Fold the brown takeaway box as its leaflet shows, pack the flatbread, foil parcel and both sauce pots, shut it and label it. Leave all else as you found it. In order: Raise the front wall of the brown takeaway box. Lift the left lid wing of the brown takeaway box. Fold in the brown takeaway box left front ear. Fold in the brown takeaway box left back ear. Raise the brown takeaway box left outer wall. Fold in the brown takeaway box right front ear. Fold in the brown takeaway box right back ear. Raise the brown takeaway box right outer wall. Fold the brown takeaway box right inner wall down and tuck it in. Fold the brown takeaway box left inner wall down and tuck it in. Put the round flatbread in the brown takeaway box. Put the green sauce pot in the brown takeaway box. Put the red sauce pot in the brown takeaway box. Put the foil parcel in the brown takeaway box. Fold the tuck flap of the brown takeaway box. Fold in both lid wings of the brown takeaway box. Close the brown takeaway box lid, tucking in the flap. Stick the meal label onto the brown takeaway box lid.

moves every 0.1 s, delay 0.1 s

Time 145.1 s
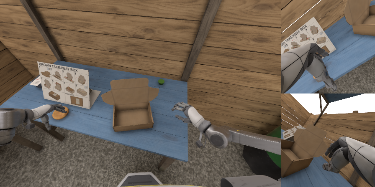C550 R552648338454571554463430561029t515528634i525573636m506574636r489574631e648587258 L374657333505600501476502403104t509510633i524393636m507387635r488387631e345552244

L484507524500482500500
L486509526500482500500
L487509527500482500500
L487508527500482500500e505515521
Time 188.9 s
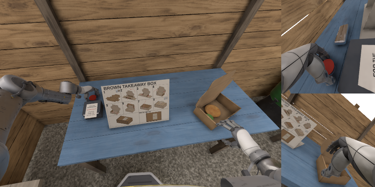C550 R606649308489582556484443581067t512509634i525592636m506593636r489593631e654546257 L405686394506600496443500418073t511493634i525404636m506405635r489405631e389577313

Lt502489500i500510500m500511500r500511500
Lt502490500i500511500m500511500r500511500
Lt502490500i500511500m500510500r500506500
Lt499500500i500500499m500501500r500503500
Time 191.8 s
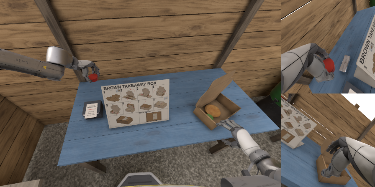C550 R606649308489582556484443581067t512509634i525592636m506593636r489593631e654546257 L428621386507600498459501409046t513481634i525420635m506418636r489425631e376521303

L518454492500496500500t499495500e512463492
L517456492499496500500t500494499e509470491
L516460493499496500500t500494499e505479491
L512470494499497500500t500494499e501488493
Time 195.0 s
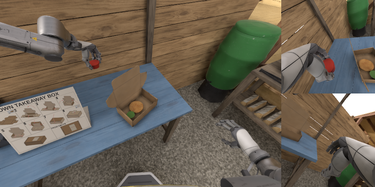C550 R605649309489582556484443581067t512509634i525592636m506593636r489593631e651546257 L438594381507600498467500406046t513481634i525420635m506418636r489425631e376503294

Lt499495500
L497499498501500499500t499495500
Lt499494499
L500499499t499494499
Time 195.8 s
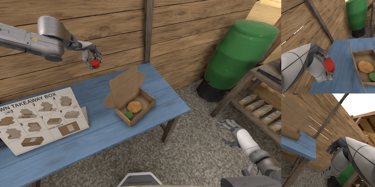C550 R605649309489582556484443581067t512509634i525592636m506593636r489593631e653546257 L439594381508600498467501406046t513481634i525420635m506418636r489425631e378503295

Lt499495500
Lt499495500
L502499498t499494499
L509499494500499500500t499494499e497508503
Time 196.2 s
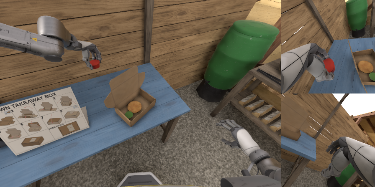C550 R606649309489582556484443581067t512509634i525592636m506593636r489593631e654546257 L439594381508600498467501406046t513481634i525420635m506418636r489425631e378503295

L519499489500498501500t499494499e496512504
L529498484500497501500t499495499e502509508
L539498480500497501500t498495499e510504513
L545498478500496501500t498495499e516501517
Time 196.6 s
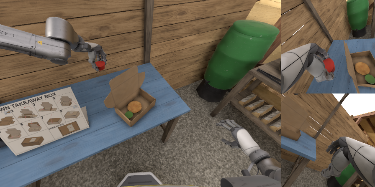C550 R606649309489582556484443581067t512509634i525592636m506593636r489593631e654546257 L449593377507600499470501405046t513481634i525420635m506418636r489425631e378506296

L547499477500496501500t498495500e521499520
L547499477500495501500t498495500e526498522
L544504480500494501500t498495500e530501525
L540513486500492500500t499494499e535509529
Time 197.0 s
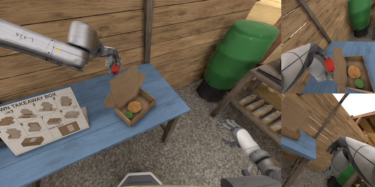C550 R606649309489582556484443581067t512509634i525592636m506593636r489593631e653546257 L470593367505600499477501403046t513481634i525420635m506418636r489425631e386506305

L536524492500490500500t499494499e537516532
L531533499500488500500t498494499e539525533
L529540503500486499500t498495499e541532532
L528542505501485499500t498495499e544536530
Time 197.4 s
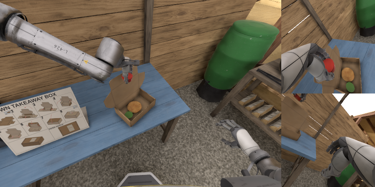C550 R605649309489582556484443581067t512509634i525592636m506593636r489593631e653546257 L485606366505600500494500400046t513481634i525420635m506418636r489425631e401512318

L528542505501484499500t498495499e543536526
L528542504501484499500t498495500e545538522
L528543504501485499500t498495500e546541518
L527542506500485499500t498494500e543539513
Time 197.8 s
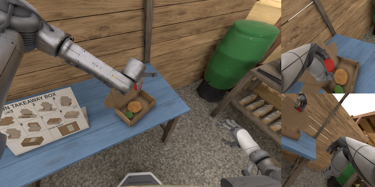C550 R605649308489582556484443581067t512509634i525592636m506593636r489593631e653546257 L498625368506600502518501402046t513481634i525420635m506418636r489425631e420528329

L523541508500485499500t498494499e541539509
L517541512501484499500t498494499e538541505
L511539517501484500500t498495499e534541502
L505538520500485500500t498495499e529537499
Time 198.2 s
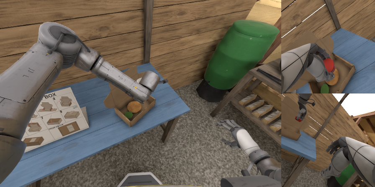C550 R605649308489582556484443581067t512509634i525592636m506593636r489593631e653546257 L508644373506600503540500408046t513481634i525420635m506418636r489425631e437545333

L502531520500487499500t498495499
L499522515501491499500t498495499
L498512509501494500500t498495499
L498504504t498495499
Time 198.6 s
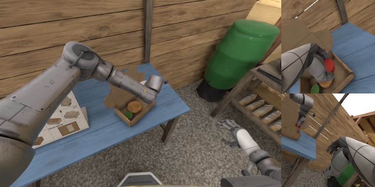C550 R605649308489582556484443581067t512509634i525592636m506593636r489593631e653546257 L509656380506600503555499417046t513481634i525420635m506418636r489425631e447558332

Lt498495500
L498499499t498495500
Lt498494500
Lt498494499
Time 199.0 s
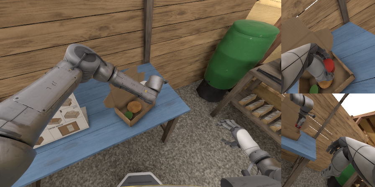C550 R605649308489582556484443581067t512509634i525592636m506593636r489593631e653546257 L509657381506600504557500418046t513481634i525420635m506418636r489425631e448560332

L499500499t498494499
L498509501t498495499
L497521502t498495499
L497528503t498495499
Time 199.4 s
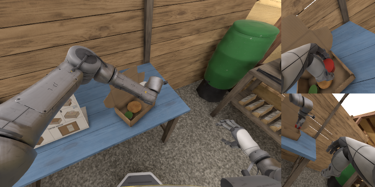C550 R605649308489582556484443581067t512509634i525592636m506593636r489593631e653546257 L509659382506600504557500418046t513481634i525420635m506418636r489425631e448562332

L497530504501499500500t498495499e509523493
L497529503t498495499e511522493
L497527502t498495500e510523493
L498526500t498495500e509523492
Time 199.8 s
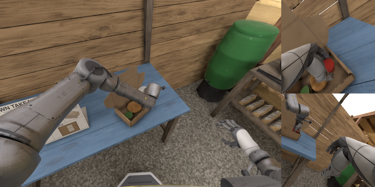C550 R605649308489582556484443581067t512509634i525592636m506593636r489593631e653546257 L508674384506600504557500418046t513481634i525420635m506418636r489425631e452572329

L498522500t498494500e510521493
L498517499t498494499
L499513498t498494499
L499508499t498495499
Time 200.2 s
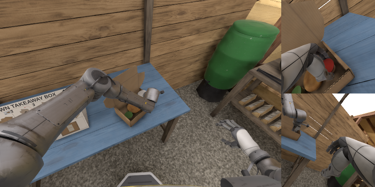C550 R605649308489582556484443581067t512509634i525592636m506593636r489593631e653546257 L508683384505600504557500418046t513481634i525420635m506418636r489425631e454580327

L499505499t498495499
L499502499t498495499
Lt498495499
Lt498495499
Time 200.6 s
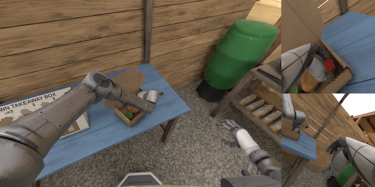C550 R605649308489582556484443581067t512509634i525592636m506593636r489593631e653546257 L508685384506600504557500418046t513481634i525420635m506418636r489425631e455583326

Lt498495499
Lt498495500
Lt498495500
L499499499t499497500m500503499
Lt500499500i500501500m500501500
Lt500500499i500499500m500499500r500499500
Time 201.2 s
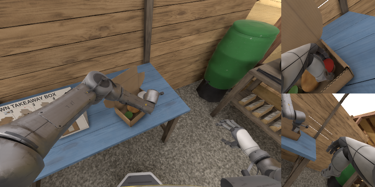C550 R605649308489582556484443581067t512509634i525592636m506593636r489593631e653546257 L508685384506600504557500418046t513481634i525420635m506418636r489425631e455583326

Lt500501499
Li500498500m500499500r500498500
Lt500501500i500498500m500499500r500498500
Lt499504500i500496500m500496500r500495500
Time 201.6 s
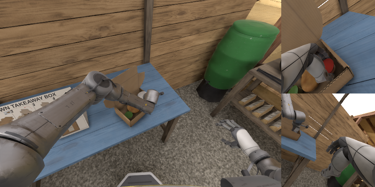C550 R605649308489582556484443581067t512509634i525592636m506593636r489593631e653546257 L508685384506600504557500418049t513483633i525419635m506417636r489423631e455583326

Lt499507500i500491500m500493499r500490500
Lt499508500i500490500m500492499r500486500
Lt499505500i500493500r500488500
hold
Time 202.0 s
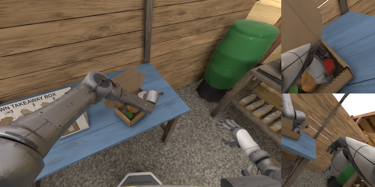C550 R605649308489582556484443581067t512509634i525592636m506593636r489593631e653546257 L508685384506600504557500418065t512490634i525409635m506409635r489411632e455583326

Lr500498500
hold
hold
L499491499
L499480499
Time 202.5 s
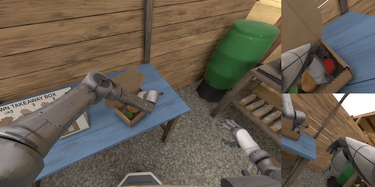C550 R605649308489582556484443581067t512509634i525592636m506593636r489593631e653546257 L508685384506600504557500418067t512491634i525408635m506408635r489407631e455583326

L499467499e492474509
L499456498e490466511
L500449497500502501500e490461511
L501447494500504502500e491458509
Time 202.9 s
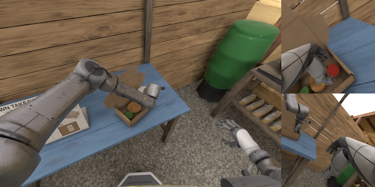C550 R605649308489582556484443581067t512509634i525592636m506593636r489593631e653546257 L508669384506600505557501418067t512491634i525408635m506407635r489407631e451572329

L502446489499509504500e491455507
L504446485498513506500e493456505
L505448482498515507500e496455503
L505449480498517508500e498454500
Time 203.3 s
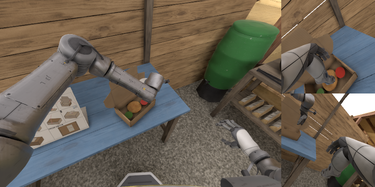C550 R605649308489582556484443581067t512509634i525592636m506593636r489593631e653546257 L509647379500600504544504410067t512491634i525408635m506407635r489407631e447553333

L505448480498517508500e497455498
L505449479497517508500e496457496
L503449480497517508500e497457494
L500452482498516507500e494458492
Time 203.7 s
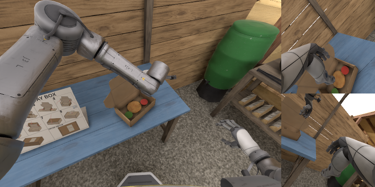C550 R605649308489582556484443581067t512509634i525592636m506593636r489593631e653546257 L511627372491600503522505403067t512491634i525408635m506407635r489407631e444533332

L489459486499512504500e484463491
L476467490499508502500e472471491
L461476496499503500500e460482492
L450482500499499497500e450487490
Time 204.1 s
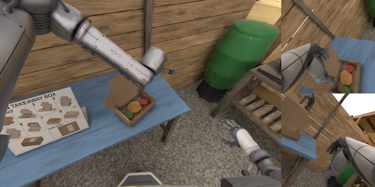C550 R605649309489582556484443581067t512509634i525592636m506593636r489593631e653546257 L504608366484599504503505400067t512491634i525408635m506407635r489407631e436517329

L445486502499498496500e446489486
L445486502500497496500
L446485501500497496500
L447486501500497497500
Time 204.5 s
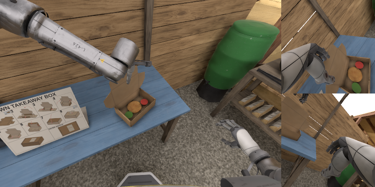C550 R605649308489582556484443581067t512509634i525592636m506593636r489593631e653546257 L482602367490599504507504400067t512491634i525408635m506407635r489407631e413512322

L447486502500497497500e452494473
L446486502500497496500e453494469
L445486502500497496500e454497466
L445486502500498496500e458499464
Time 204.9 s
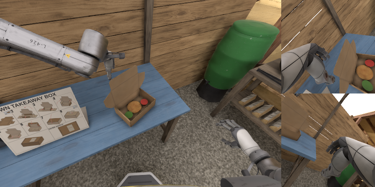C550 R605649309489582556484443581067t512509634i525592636m506593636r489593631e653546257 L459596368496600503511504401067t512491634i525408635m506407635r489407631e390510310

L445487502500498496500e462499463
L446486502501497496500e466500463
L449486502501497496500
L453488501500497497500
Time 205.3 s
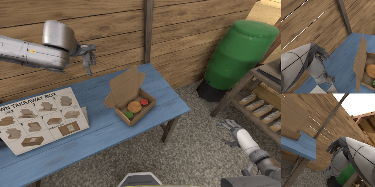C550 R606649309489582556484443581067t512509634i525592636m506593636r489593631e654546257 L439591370502600504514504401067t512491634i525408635m506407635r489407631e373510293

L464491500500498498500
L476494500500499499500
L488497500
hold
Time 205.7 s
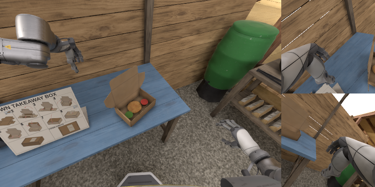C550 R606649309489582556484443581067t512509634i525592636m506593636r489593631e654546257 L422587370505600504517503402067t512491634i525408635m506407635r489407631e365511282

hold
hold
hold
B499504499
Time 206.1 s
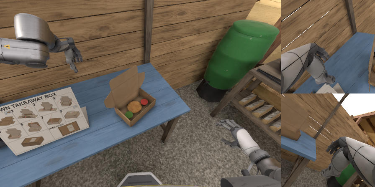C550 R606649309489582556484443581067t512509634i525592636m506593636r489593631e654546257 L422587370505600504517503402067t512491634i525408635m506407635r489407631e364511281

B497512498
B494521496
L494499498501500499500 B492528495
L494499497 B490536494
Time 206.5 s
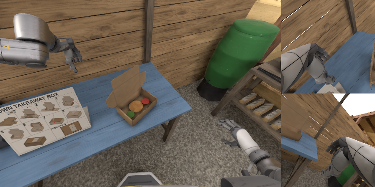C550 R605649308489582556484443581067t512509634i525592636m506593636r489593631e653546258 L422587370505600504517503402067t512491634i525408635m506407635r489407631e364511280

B488543492
B487550491
B486555490
B484559489
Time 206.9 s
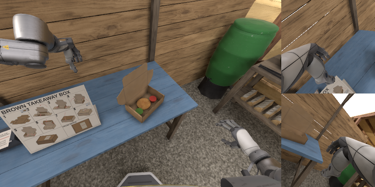C550 R605649309489582556484443581067t512509634i525592636m506593636r489593631e656546259 L422587370505600505517504402067t512491634i525408635m506407635r489407631e366511281

B483562488
B483565488
B482567488
B482568488
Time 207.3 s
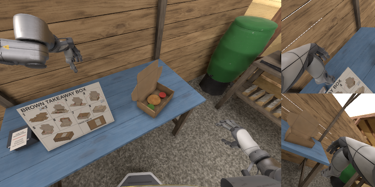C550 R605649309489582556484443581067t512509634i525592636m506593636r489593631e657546259 L422587370505600505517504402067t512491634i525408635m506407635r489407631e367511281

L499500499 B482567488
B483565489
B484562489
B485558490
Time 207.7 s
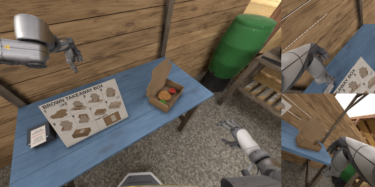C550 R606649309489582556484443581067t512509634i525592636m506593636r489593631e657546259 L422587371506600505517504402067t512491634i525408635m506407635r489407631e367511282

B485553490
B487547491
B489541493
B491533494
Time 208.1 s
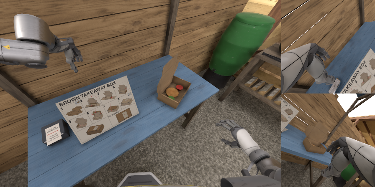C550 R606648309489582556484443581067t512509634i525592636m506593636r489593631e657546259 L423587371506600505517504402067t512491634i525408635m506407635r489407631e367511282

B493526495
B495518497
B497509499
hold
